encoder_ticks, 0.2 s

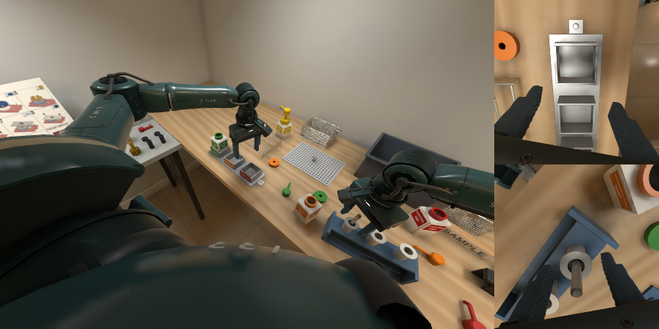R joints 93 30 -106 105 -92 75 -65, 419 -89 108, 0 0 -100, 64 77 0, 54. L joints 85 56 -93 96 -93 83 -75, 479 301 123, 0 0 -100, -91 42 0, 76. Torso joints 472. Base. Camera 96 44 540, 57 38 -73, 55 -83 0
3102,2384,841,3248,1004,2902,1313,54,3017,2689,984,3137,987,2989,1192,76,472,0,0,2048

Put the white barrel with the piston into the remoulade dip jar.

3097,2383,838,3247,998,2898,1314,54,3017,2689,984,3137,987,2989,1192,76,472,0,0,2048
